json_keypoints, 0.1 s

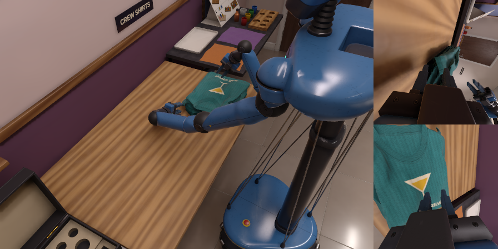R 505 -225 206, 53 7 -85, 84 8 53, 26. L 645 4 53, -1 -93 -37, -1 -37 93, 36. Base. Camera -109 1000 1144, 41 -58 -70, -83 -55 -3
{"right": {"points": [441.3, -233.2, 307.3, 485.4, -226.7, 193.5, 524.0, -223.2, 217.9]}, "left": {"points": [646.6, 115.7, 97.9, 644.8, -6.0, 78.9, 645.3, 14.9, 27.1]}, "base": [0.0, 0.0, 0.000]}

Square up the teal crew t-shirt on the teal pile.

{"right": {"points": [441.3, -233.3, 307.3, 485.4, -226.8, 193.5, 524.0, -223.3, 217.9]}, "left": {"points": [648.7, 109.0, 98.5, 645.8, -12.7, 79.5, 646.5, 8.2, 27.7]}, "base": [0.0, -0.1, -0.001]}
